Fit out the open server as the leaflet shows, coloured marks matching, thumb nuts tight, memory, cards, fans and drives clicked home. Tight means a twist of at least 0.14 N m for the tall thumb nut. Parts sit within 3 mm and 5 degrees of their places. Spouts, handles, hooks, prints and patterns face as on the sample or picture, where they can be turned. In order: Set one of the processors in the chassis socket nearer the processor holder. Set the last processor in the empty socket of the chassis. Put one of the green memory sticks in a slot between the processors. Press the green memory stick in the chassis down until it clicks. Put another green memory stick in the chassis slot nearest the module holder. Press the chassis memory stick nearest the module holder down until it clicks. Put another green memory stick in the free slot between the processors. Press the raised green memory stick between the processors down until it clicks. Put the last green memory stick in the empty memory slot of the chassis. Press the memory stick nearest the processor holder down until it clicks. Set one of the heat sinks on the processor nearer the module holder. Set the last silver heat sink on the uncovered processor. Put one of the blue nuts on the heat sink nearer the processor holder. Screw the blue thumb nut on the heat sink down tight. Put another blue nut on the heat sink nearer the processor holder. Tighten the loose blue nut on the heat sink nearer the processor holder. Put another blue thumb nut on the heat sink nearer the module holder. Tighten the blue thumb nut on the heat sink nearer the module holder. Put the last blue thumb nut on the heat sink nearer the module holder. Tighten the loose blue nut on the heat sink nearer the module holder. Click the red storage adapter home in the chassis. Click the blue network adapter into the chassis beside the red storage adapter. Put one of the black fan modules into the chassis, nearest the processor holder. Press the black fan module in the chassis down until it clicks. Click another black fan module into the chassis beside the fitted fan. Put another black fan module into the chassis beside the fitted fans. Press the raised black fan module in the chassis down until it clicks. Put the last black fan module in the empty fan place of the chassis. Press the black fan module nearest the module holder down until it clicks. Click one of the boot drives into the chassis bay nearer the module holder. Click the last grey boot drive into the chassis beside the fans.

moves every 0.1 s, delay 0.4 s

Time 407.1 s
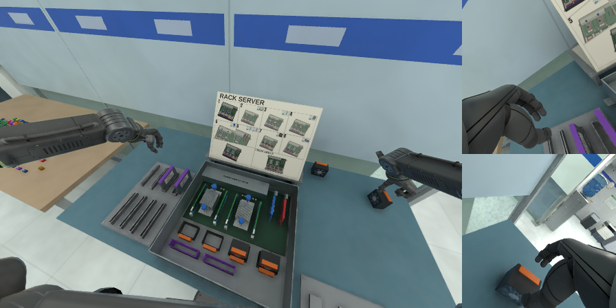C546 R659637330500600500598500479052t512507604i520572605m506572605r491533556l482533550e619556270 L428604358500600500492500400017t513476604i520446605m506445605r492466556l482467550e382543275

R499515499
hold
R500504499
hold
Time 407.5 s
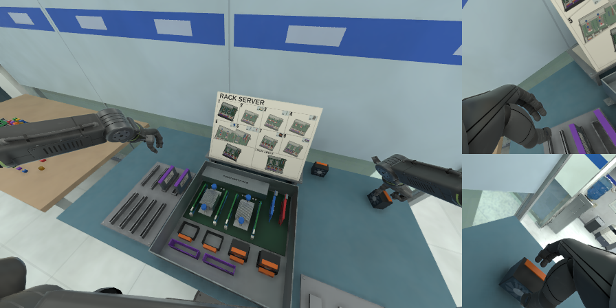C546 R659643329500600500599500484052t512507604i520572605m506572605r491533556l482533550e619560269 L428604358500600500492500400017t513476604i520446605m506445605r492466556l482467550e382543275

hold
hold
Rt500506500i500495500m500495500
hold
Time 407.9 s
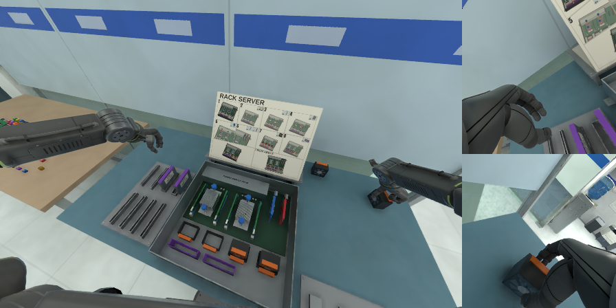C546 R659646329500600500599500485052t512507604i520572605m506572605r491533556l482533550e618562270 L428604358500600500492500400017t513476604i520446605m506445605r492466556l482467550e382543275

R499498499t500506500i500495500m500495500
Rt500504500i500495500m500495500
Rt500504500i500495500m500495500
Rt500504500i500495500m500495500
R500499500500499500500t500499500i500498500m500498500
